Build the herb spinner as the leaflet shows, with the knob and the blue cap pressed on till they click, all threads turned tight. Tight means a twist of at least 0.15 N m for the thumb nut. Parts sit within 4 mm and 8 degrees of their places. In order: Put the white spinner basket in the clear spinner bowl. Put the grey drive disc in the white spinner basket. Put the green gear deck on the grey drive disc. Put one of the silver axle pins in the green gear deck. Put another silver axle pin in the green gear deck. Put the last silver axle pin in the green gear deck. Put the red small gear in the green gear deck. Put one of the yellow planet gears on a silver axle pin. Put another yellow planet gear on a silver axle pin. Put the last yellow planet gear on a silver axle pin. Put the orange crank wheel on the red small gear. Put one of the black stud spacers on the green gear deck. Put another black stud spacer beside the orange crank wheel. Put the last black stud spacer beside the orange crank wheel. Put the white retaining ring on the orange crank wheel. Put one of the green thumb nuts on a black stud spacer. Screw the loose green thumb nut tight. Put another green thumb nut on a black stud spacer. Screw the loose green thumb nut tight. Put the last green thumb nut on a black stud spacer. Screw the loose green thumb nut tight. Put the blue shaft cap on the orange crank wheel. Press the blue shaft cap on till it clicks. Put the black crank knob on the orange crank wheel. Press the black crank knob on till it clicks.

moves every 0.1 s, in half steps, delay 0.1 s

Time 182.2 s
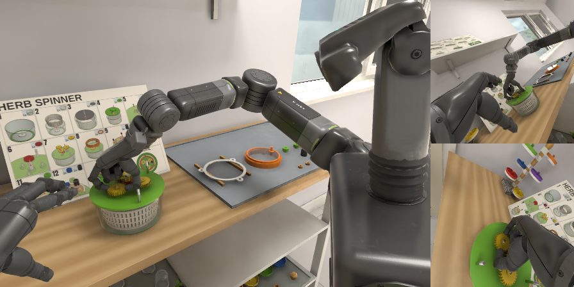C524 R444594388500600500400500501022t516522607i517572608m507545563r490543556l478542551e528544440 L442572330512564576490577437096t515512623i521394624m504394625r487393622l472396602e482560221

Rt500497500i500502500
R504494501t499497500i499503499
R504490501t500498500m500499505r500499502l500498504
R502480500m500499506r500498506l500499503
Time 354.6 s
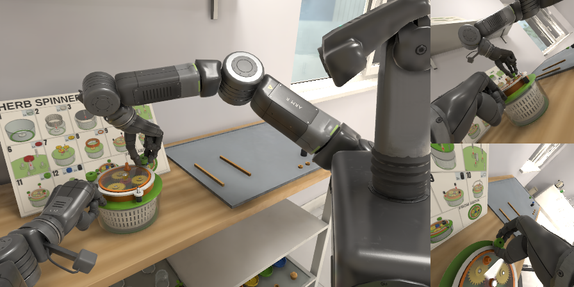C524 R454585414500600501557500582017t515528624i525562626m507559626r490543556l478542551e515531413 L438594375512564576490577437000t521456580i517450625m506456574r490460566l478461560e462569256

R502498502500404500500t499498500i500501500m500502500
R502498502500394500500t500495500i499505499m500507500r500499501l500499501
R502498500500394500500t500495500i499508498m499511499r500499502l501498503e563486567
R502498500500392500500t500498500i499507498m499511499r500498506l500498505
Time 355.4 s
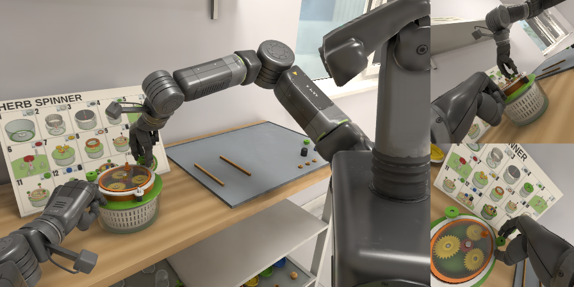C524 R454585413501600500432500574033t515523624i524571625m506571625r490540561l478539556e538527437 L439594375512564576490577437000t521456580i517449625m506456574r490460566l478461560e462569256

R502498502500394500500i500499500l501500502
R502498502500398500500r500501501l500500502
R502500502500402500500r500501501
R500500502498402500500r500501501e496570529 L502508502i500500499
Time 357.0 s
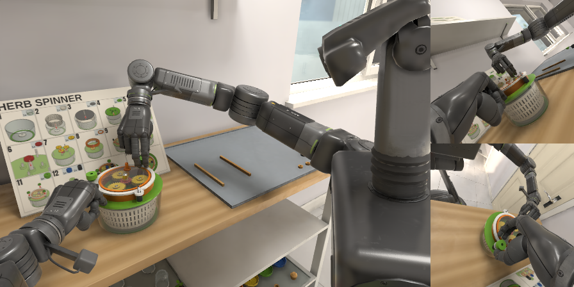C524 R454585414500600499502499400031t515523624i524570625m507570626r490540566l478539559e524555440 L439594375512564576490577437000t521456580i517449625m506456574r490460566l478461560e462569256

hold
hold
R498498500t500504500i500496500m500496500
R494498501t500505500i500495500m500494500 Li500501499
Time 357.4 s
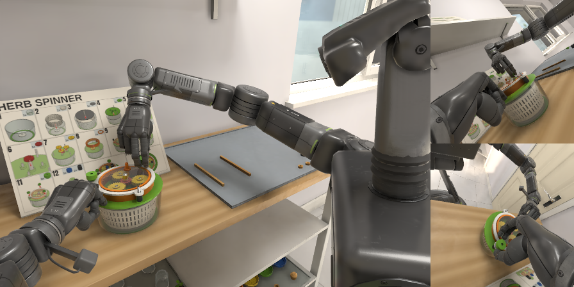C524 R454585414500600500502500400031t515524624i524570626m507570626r490540566l478539559e524555440 L439594375512564576490577437000t521456580i517449625m506456574r490460566l478461560e462569256

R494498501500504500500t500505500i500494500m500494500 Li500501499
R496500501500506500500t500505500i500494500m500494500 Li500501499
R500498500500510500500t500499500i500494500m500494500 Li500501499
R502498500500514500500i500494500m500497500 Li500501499
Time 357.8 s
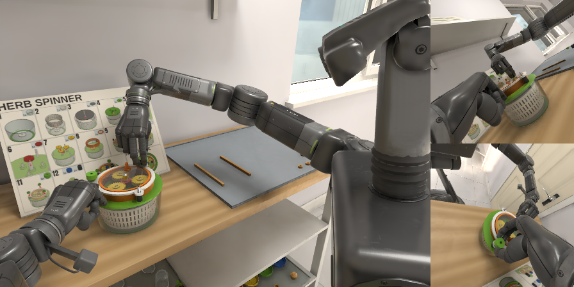C524 R453585414500600499499499400020t515528625i524562626m507563626r490540566l478539559e523555439 L439594375512564576490577437000t521456580i517449625m506456574r490460566l478461560e462569256

R502498500502532500500t501513497i499495498m499495497r500500499 Li500501499
R500500502502552502500t502526492i498491496m499490495r500500497l501500497 Li500501499
R500498502500580502500t504534486i497487494m499486492e569492552 Li500501499
R502498500500602500500t504531487r500500497 Li500501499
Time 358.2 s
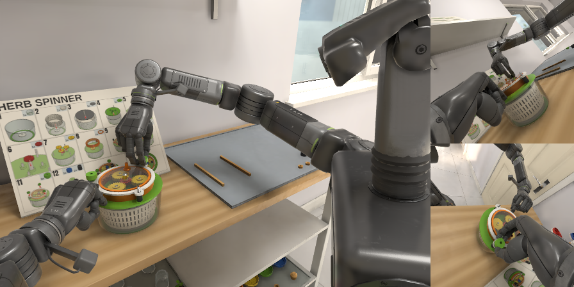C524 R452585414500600501464501407015t515530624i524561625m506561625r490540563l479539557e532554447 L439594375512564576490577437000t521456580i517449625m506456574r490460566l478461560e462569256

R502498498498610500500i497485494m499485493r500500497l501500498 Li500501499
R502496498498608502500i497484494l500500498e569458526 Li500501499e499506504
R502496498498602502500r500500497l500500498
R502496498498598500500l500501498 L502508500
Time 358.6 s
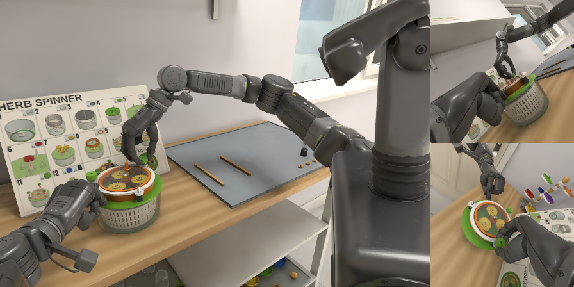C524 R453585415500600501415500448014t514531624i525561625m505560625r490540561l479539555e543550452 L439594376512564576489577437000t521456580i517449625m506456574r490460566l478461560e462569256

R499498496498596500500r500501497l500501498e514444484
R499498496500598500500
R499496496500600500500
R500498498500606500500r499501499l500501499e459442446
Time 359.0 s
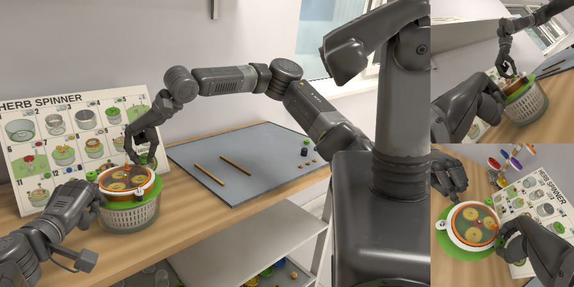C524 R453585414500600500402500521014t513531624i525560625m505561625r490541558l479540552e546536448 L439594375512564576490577437000t521456580i517449625m506456574r490460566l478461560e461570256

R500498498500614500500
R500496498500620498500 L502506500
R500496498500622498500t506529488r500501499l500501499e421466411
R500498498502620498500
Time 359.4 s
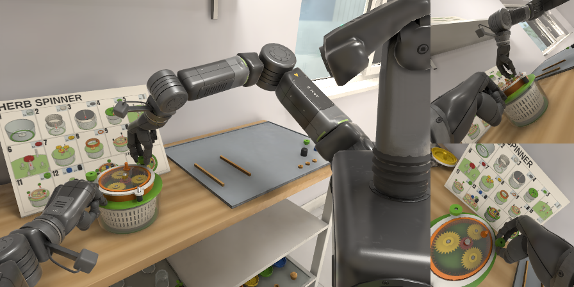C524 R452585414499600499438500579014t513531624i525560625m505561625r490542557l478541552e538528438 L439594375512564576490577437000t521456580i517449625m506456574r490460566l478461560e462569256

R502496498502620498500e421494407 Li500500499
R502498498500622498500
R502498498500620498500 L502508502
R504498497500606498500 Li500501499
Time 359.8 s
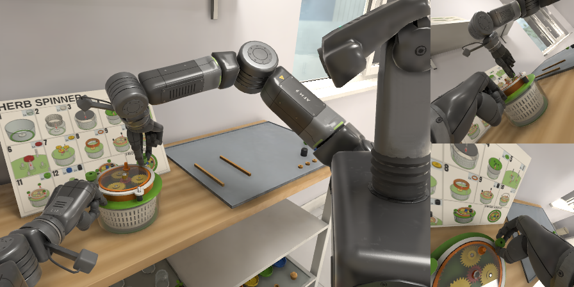C524 R452585414499600500516500599014t513531624i525560625m505560625r490542556l478542551e523526421 L439594375512564576490577437000t521456580i517449625m506456574r490460566l478461560e461570256

R504498497498586498500e451532447 L502506502i500501499
R504498497498554498500t507529488i496484493r500501500 Li500501499
Li500501499
hold
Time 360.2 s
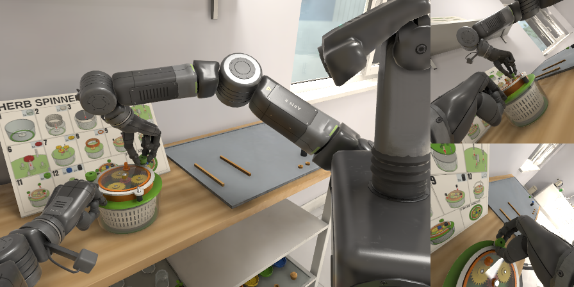C524 R452585414500600500563500578014t514531624i525560625m505560625r490543556l478542551e513532411 L439594375512564576490577437000t521456580i517449625m506456574r490460566l478461560e462569256

hold
R502498500500498500500t505525490i497485494m501488494
R502498500500494500500t502511497i498494498m501495498
R502498500500476500500t499500500i500501500m499500500
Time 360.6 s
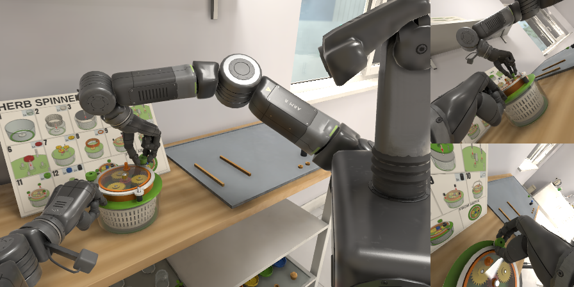C524 R452585414500600500562500579015t515531624i525561625m506561625r490543556l478542551e513532411 L439594375512564576490577437000t521456580i517449625m506456574r490460566l478461560e462569256

R502498500500454500500t499499500m499501500
R502498502500426500500t499499500i500501500m499501500e540466534
R502498502498406500500t499498500i500501500m500502500
R504496501498394500500t500496500i500504500m500504500
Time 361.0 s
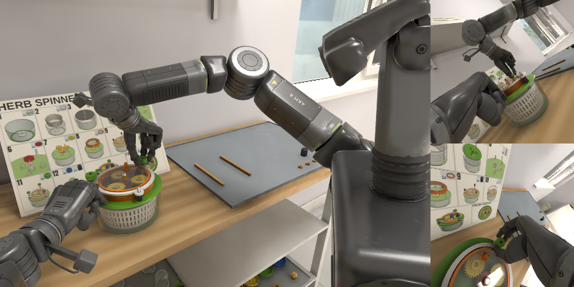C524 R452585414500600500520500598020t515528624i525564626m504563626r490543556l478542551e520527418 L439594375512564576490577437000t521456580i517449625m506456574r490460566l478461560e462569256

R502498500500392502500t500494500i499507500m501508500r500500503l500500503e568482570
R502498500500392502500t500496500m501506500r500500504l501498505
R502498500500392500500i499502500m501503500r500496505l501497506
R502498502500392500500m501500500r500498505l500499503e567524579
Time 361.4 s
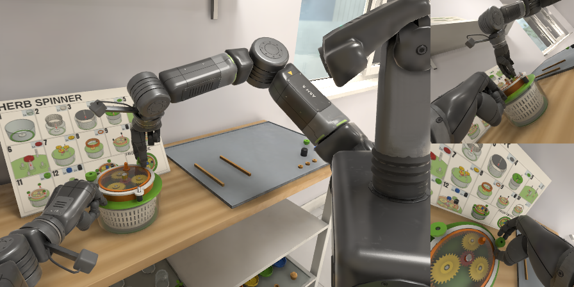C524 R452585414500600500447500585032t515524624i524570626m505570626r490542561l479540556e534526433 L439594375512564576490577437000t521456580i517449625m506456574r490460566l478461560e461569256

R502498502500394500500r500500503l500500502
R502498502498394500500r500501503l500500502e557544568
R502498500498392500500r500500502l501499502
R502500502500394500500
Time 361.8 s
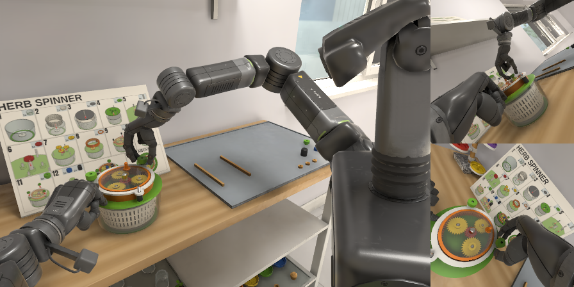C524 R453585414501600500406500535031t515523624i524570626m506570625r490541564l478540558e543531444 L439594375512564576490577437000t521456580i517449625m506456574r490460566l478461560e461570256

R500500502500400500500r500499501
R500500500498402500500e491584532
R500498500498400500500e469600519
R503500504500394500500
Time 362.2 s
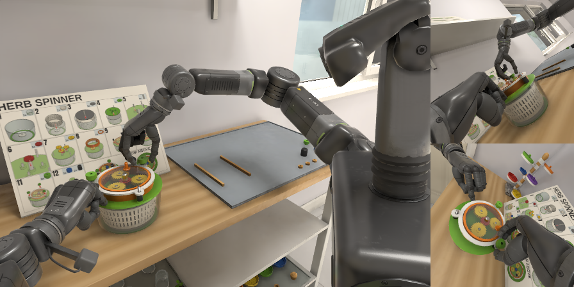C524 R453585414500600500410500457031t515523624i524570626m506570625r490540566l479539559e545550453 L439594376512564576489577437000t521456580i517449625m506456574r490460566l478461560e461569256

R500502502500392500500
R500496498500392502500
R501498496500390500500
R501500496500402500500m500502500e419498438
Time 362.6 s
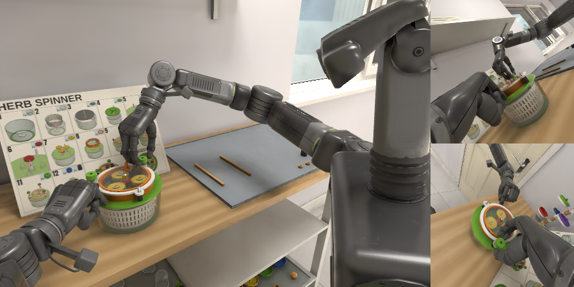C524 R453585415500600500454500411031t515523624i524570626m506569625r490540566l479539559e536557450 L439594376512564576489577437000t521456580i517450625m506456574r490460566l478461560e461570256

R501500496500418500500
R502496498500448502500 L502506500
hold
R502498502502494500500
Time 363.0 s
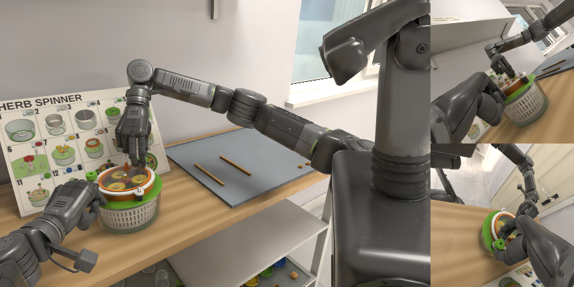C524 R452585414500600499502499400032t515523624i524570626m506570625r490540566l479539559e522557439 L439594375512564576490577437000t521456580i517449625m506456574r490460566l478461560e462569256

hold
hold
R500498500500502500500t500501500i500498500m500499500
R500498502500504500500t500505500i500494500m500495500
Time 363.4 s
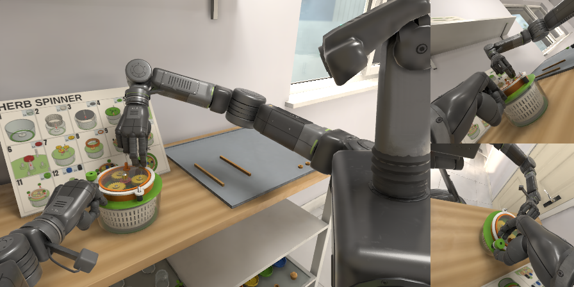C524 R452585414500600500502500400031t515523624i524569626m506570625r490540566l479539559e522556439 L439594376512564576490577437000t521456580i517449625m506456574r490460566l478461560e462569256

R500500502500504500500
R502500502500506500500t500505500i500494500m500495500
R502498500500508500500t500504500i500494500m500495500
R502498500500516500500t500499500i500496500m500495500
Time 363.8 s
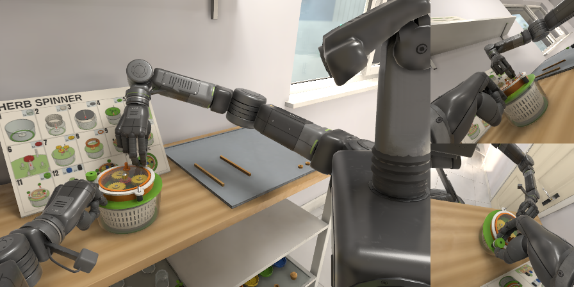C524 R452585415500600500498500400020t515528625i524563626m506563625r490540566l479539559e523557440 L439594376512564576490577437000t521456580i517449625m506456574r490460566l478461560e462569256

R502498500500532500500t500499500i500499499m500495500e530496526
R502498502500552500500t501502500i500497499m500499500
R502498502502580500500t502515497i499492498m500496498r500500499l500500499
R502498502500602500500t503526492i498487496m500490495r500500497l500500498e579488554
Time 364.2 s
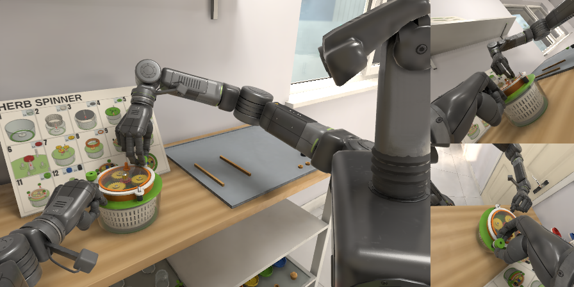C524 R452585414500600500472500404019t514528625i524561626m506562626r490540566l479539559e528556444 L439594376512564576490577437000t521456580i517449625m506456574r490460566l478461560e462569256

R502498500500610502500t504532487i497483494m499485492l501500497
R502498500498608502500r500500497e567458530
R500498500498604502500i496483494m499483492r500500497l501501498
R500498500500602502500t505531487r500500497l500500498
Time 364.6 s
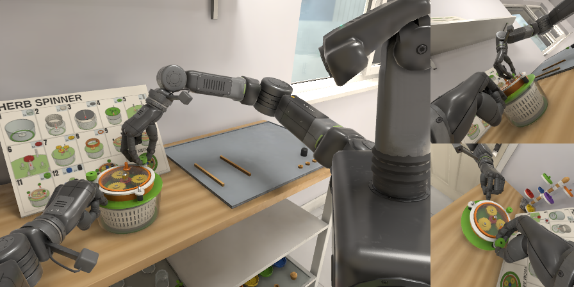C524 R452585415500600500415500448015t514531624i525559626m506562625r490540562l479539556e543552453 L439594376512564576489577437000t521456580i517449625m506456574r490460566l478461560e462569256

R502498498500602500500r500500497l500500498e512446486
R502498498500602500500
R502498500500604500500r500501497l500501498 Li500501499
R500498500500610500500e458448450
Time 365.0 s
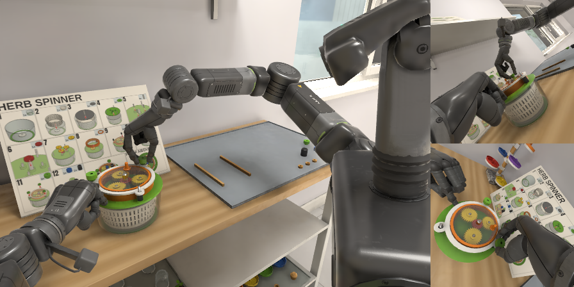C524 R452585415500600500403500524015t514531624i525559626m507562625r491540559l479540553e545539449 L439594376512564576489577437000t521456580i517449625m506456574r490460566l478461560e462569256

R500498500500616500500t505528489i496485494m498484493l500501498 Li500501499
R500498500500618500500t505522492i497488495m498487494r499501499e429458424 Li500501499
R500498500500620500500l500501499 L500508500i500501499
R502498500500620500500i498488496r500501499e425472408 Li500501499
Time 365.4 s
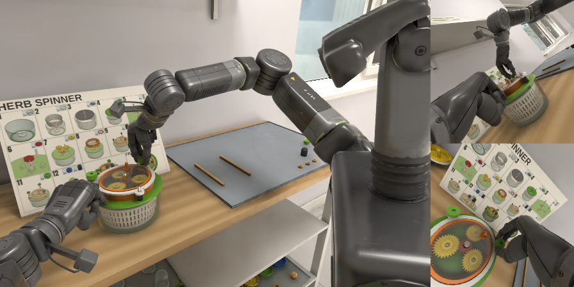C524 R452585415500600500442500581015t514530624i524559626m505561625r490541557l478541552e536532439 L439594376512564576489577437000t521456580i517449625m506456574r490460566l478461560e461570256

R502498498500620500500t505527490i497487495m500487494r500502499 L502506500i500501499
R502498498500620500500t505529489i497486495m500486494e426506412
R502500500500616500500t505532487i496484494m500484493
R502498500500598500500m500484492
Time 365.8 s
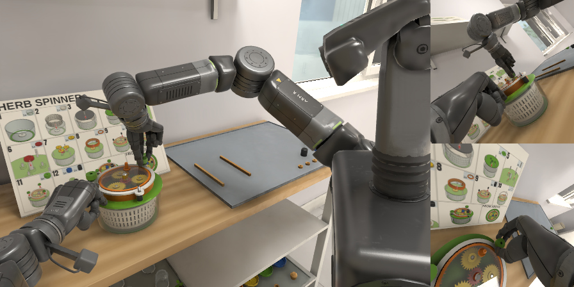C524 R452585415500600500530500595015t514530624i525559626m506561626r490543556l478541551e518530419 L439594375512564576489577437000t521456580i517449625m506456574r490460566l478461560e462569256

R502498500500578500500e457520442
R502498500500544500500t505528489i497485494m499485493
R502498500500518500500t505525491i498488495m498487494 Li500502499
R502498500t505523492i498488496m498488494
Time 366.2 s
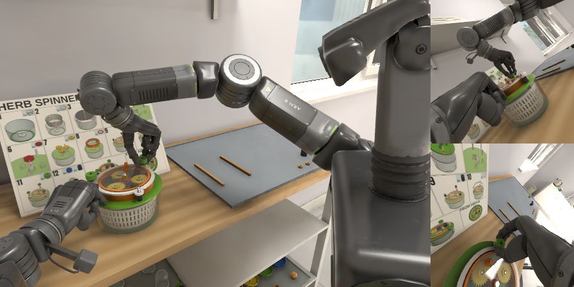C524 R452585415500600501563500578015t514530624i524559626m507561625r490543556l478541551e513533412 L439594375512564576490577437000t521456580i517449625m506456574r490460566l478461560e462569256

hold
hold
R502498500500498500500t502512497i498494498m500494498
R502498500500492500500t499500500i500500499m501500500e503492495 L502508502
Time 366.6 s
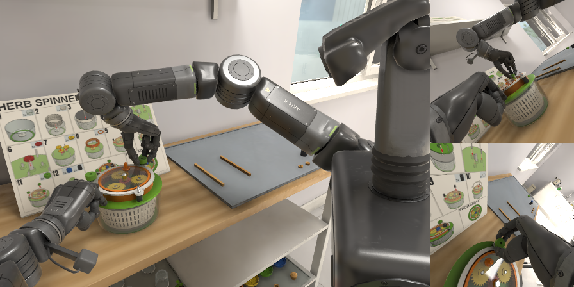C524 R452585414500600500563500578016t515530625i525560626m506561625r490543556l478541551e513533411 L439594375512564576490577437000t521456580i517450625m506456574r490460566l478461560e462569256

R502498502500476500500t500499500i500501500m500501500 Li500501499
R502498502500456500500t500499500i500501500m500501500 L502506502i500501499
R502498502498428500500t500499500i500501500m500502500 Li500501499
R502498502498406500500t499498500i500502500m500503500e555466554 Li500501499
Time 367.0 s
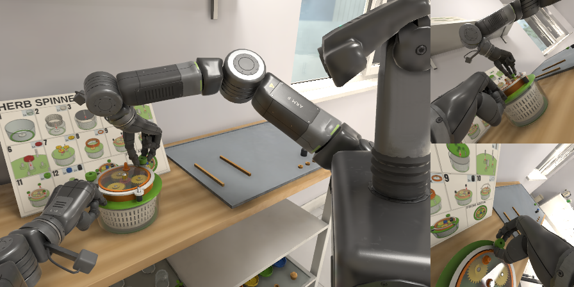C524 R452585415500600500537500593021t516527625i525562626m506563626r490543556l478541551e517529415 L439594375512564576490577437000t521456580i517449625m506456574r490460566l478461560e461569256

R502498502500394502500t499494499i500509499m500507499r500499504l500499501 Li500501499
R502498500500390502500t500496499i499508499l501498505 Li500501499
R502498500500392500500t500498500m500504500r500498507l500499504e568496574
R502498500500392500500t500501500i499501500l500499502
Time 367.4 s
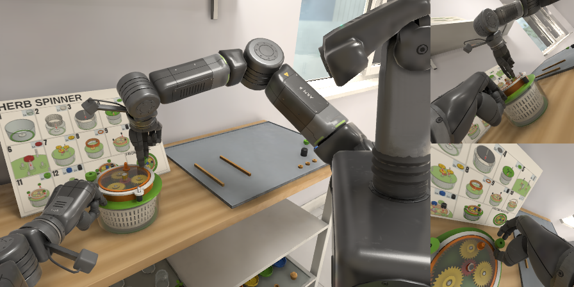C524 R452585415500600500473500596032t515523624i524570625m506569625r490542560l479540554e527525425 L439594375512564576490577437000t521456580i517450625m506456574r490460566l478461560e462569256

R502498500500392500500r500500503l500500502e569522578
R502498502498392500500r500500502
R502498502498392500500r500500502e560546572
R502500502500392500500l500500502
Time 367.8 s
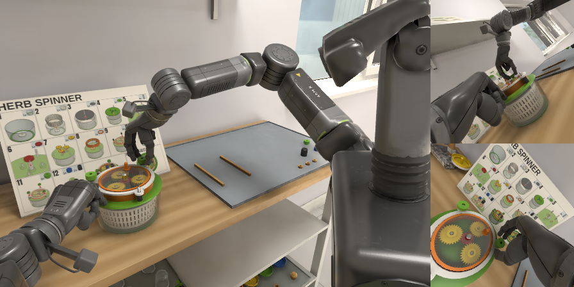C524 R452585414501600500410501544031t515524624i524570625m506570625r490541565l478540557e543531444 L439594376512564576490577437000t521456580i517450625m506456574r490460566l478461560e461569256

R502498502500394500500 Li500500499
R500498500498398500500
R500498500498400500500l501500501e493582531
R500500500500398500500e469598521 Le499504504
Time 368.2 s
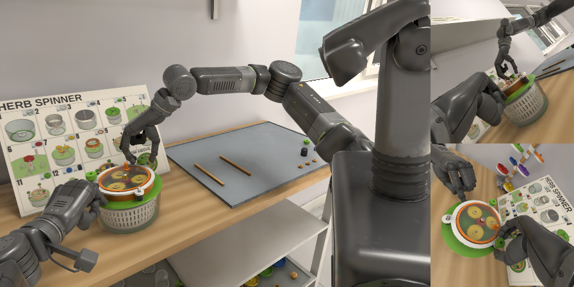C524 R452585414500600500404501473031t515524624i524570625m506570625r490541565l478540559e547544452 L439594376512564576490577437000t521456580i517450625m506456574r490460566l478461560e461569256

R503502504500396500500
R502502502500392500500
R500496498498390502500
R499498496500390502500
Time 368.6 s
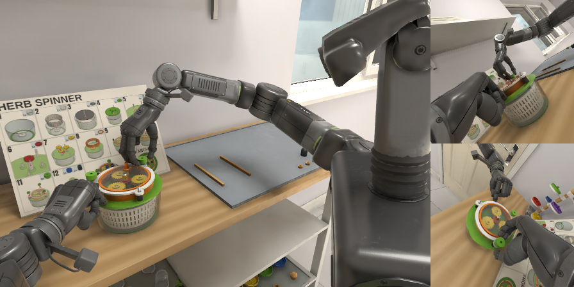C524 R452585415500600500446500416031t515524624i524570625m506569625r490541566l479540559e536557450 L439594376512564576490577437000t521456580i517450625m506456574r490460566l478461560e461570256

R501500496500402500500e419498438
R502500498502420500500
R502496500502448500500
R502496498500476500500
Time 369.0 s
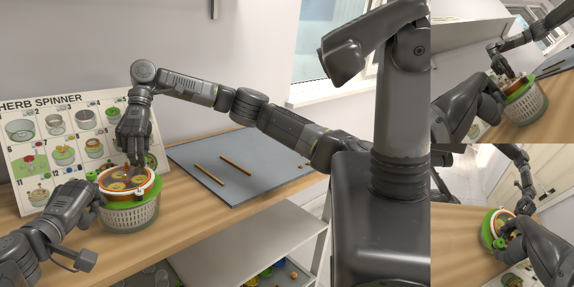C524 R452585415500600500496500400031t515524624i524570625m506570625r490541566l479540559e524557441 L439594376512564576490577437000t521456580i517449625m506456574r490460566l478461560e461570256

R502498500
hold
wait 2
R502498500502502500500t500503500i500496500m500496500
Rt500504500i500495500m500495500
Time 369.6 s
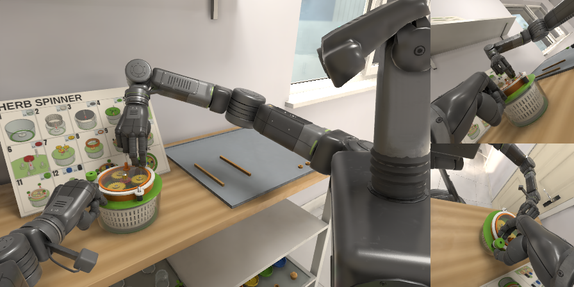C524 R452585415500600500502500400030t515525624i524569625m506569625r490541566l479540559e522556438 L439594376512564576490577437000t521456580i517449625m506456574r490460566l478461560e461570256

R502498500500504500500t500504500i500495500m500495500
R502500500500506500500t500504500i500495500m500495500
R502500500500510500500t500503500i500495500m500495500
R502498500500516500500t500504500i500495500m500497500
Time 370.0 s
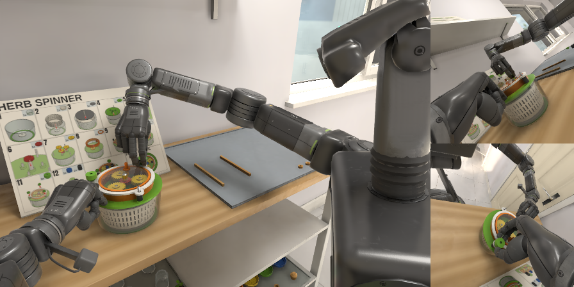C524 R452585415500600500499500400020t515529624i524564626m506564626r490541566l479540559e522556439 L439594376512564576490577437000t521456580i517449625m506456574r490460566l478461560e461570256

R502498500500530500500t501505499i499497499m500497499e530498524
R502498500500552502500t502517495i499493497m500492496r500500498l500500498
R502498500500580502500t503526490i498488495m500488494r500500497
R502498500500602500500t503526490m499487494r500500497l501500497e581488554
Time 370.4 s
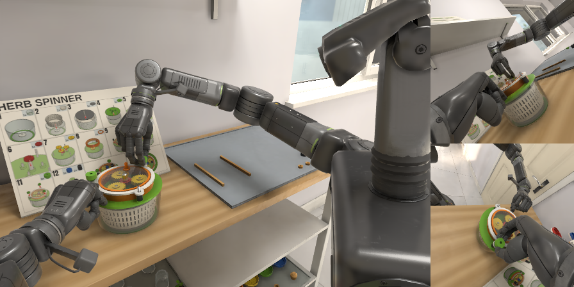C524 R452585415500600501471501404016t515530624i524562625m506562625r490541564l479540558e528556444 L439594376512564576489577437000t521456580i517449625m506456574r490460566l478461560e462569256

R502498500498608500500t504527489i497486495m499486494r500500497
R502496498498606500500t505528488i497485494m499485493r500500497l501501498e565456528
R502496498498604502500r500500497l500500498
R502496498500600500500i497485495r500500497l500500498
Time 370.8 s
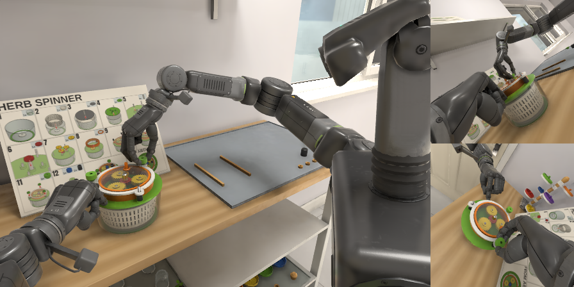C524 R452585415500600500410500456014t515532624i524561625m505561625r490541560l479540555e545549453 L439594376512564576490577437000t521456580i517449625m506456574r490460566l478461560e462570256

R500496498498600500500l500500498
R500498498500604500500r500501497l500501498e494444475
R500498498500606500500
R500498498500610500500
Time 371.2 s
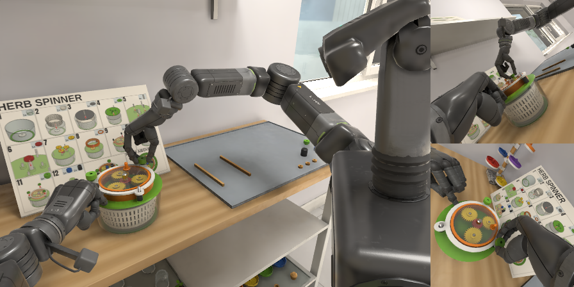C524 R453585415500600500401500515014t515532624i524562625m505561625r490541557l479541552e547542451 L439594376512564576490577437000t521456580i517449625m506456574r490460566l478461560e461570256

R500498498500616500500i497484494r499501499l500501499e439450435
R500498498500620500500
R500496500500620500500e424466415
R500498500500620498500e422472405
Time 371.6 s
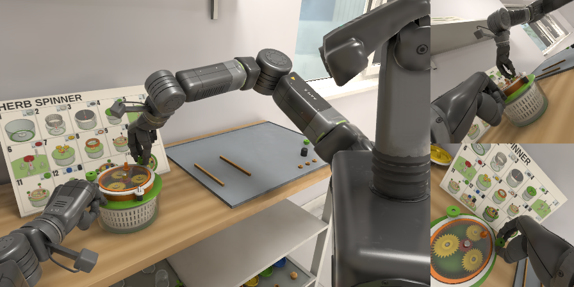C524 R452585415499600500442500581014t515532624i524561625m505561625r490542556l478542551e536532439 L439594376512564576489577437000t521456580i517449625m506456574r490460566l478461560e461570256

R502498500500620498500
R502496500500620498500
R502498500500616498500e427530424
R502498500500600500500
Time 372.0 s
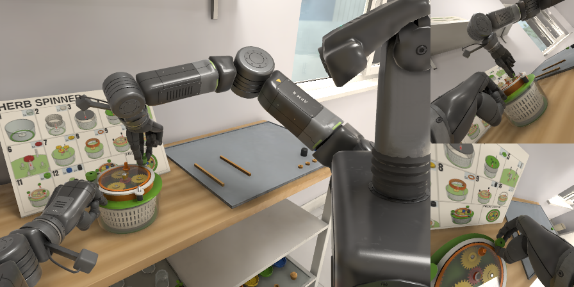C524 R452585415500600500520500598014t515531624i524561625m505561625r490542556l478542551e521529423 L439594376512564576490577437000t521456580i517449625m506456574r490460566l478461560e461570256

R504498499500580500500e458514438
R504498499498548500500
hold
hold
